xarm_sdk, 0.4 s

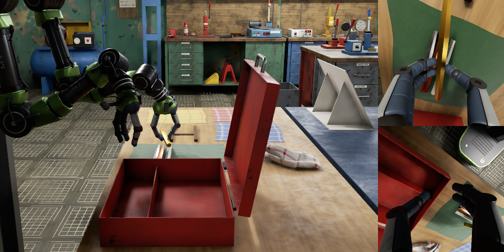R 464 -257 145, 0 -1 -100, -64 77 0, 43, tips 0 -30 145, 12 30 147, -12 30 147. L 554 40 65, 0 1 -100, 98 21 0, 13, tips 0 14 144, 12 -16 146, -12 -15 146. Base. Camera 671 -1552 545, -2 96 -27, 100 2 0
right.set_servo_cartesian([463.7, -257.0, 144.7, -179.7, -0.2, -140.1])
right.set_gripper_position(289)
right.move_thumb(0.0, -30.4, 145.0)
right.move_index(11.5, 29.6, 146.6)
right.move_middle(-11.5, 29.6, 146.6)
left.set_servo_cartesian([553.6, 40.2, 65.1, -179.9, -0.3, 102.3])
left.set_gripper_position(86)
left.move_thumb(0.0, 14.4, 144.0)
left.move_index(11.5, -15.6, 145.5)
left.move_middle(-11.5, -15.4, 145.8)
base.move(0.0, 0.0, 0.0)

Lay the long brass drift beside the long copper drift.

right.set_servo_cartesian([463.6, -256.9, 144.7, -179.7, -0.2, -140.1])
right.set_gripper_position(290)
right.move_thumb(0.0, -30.7, 145.0)
right.move_index(11.5, 29.1, 146.4)
right.move_middle(-11.5, 29.1, 146.4)
left.set_servo_cartesian([551.0, -7.0, 37.0, -179.9, 0.1, 90.2])
left.set_gripper_position(2)
left.move_thumb(0.0, -0.9, 137.5)
left.move_index(11.5, -3.4, 140.6)
left.move_middle(-11.5, -2.4, 140.7)
base.move(0.0, 0.2, 0.0)
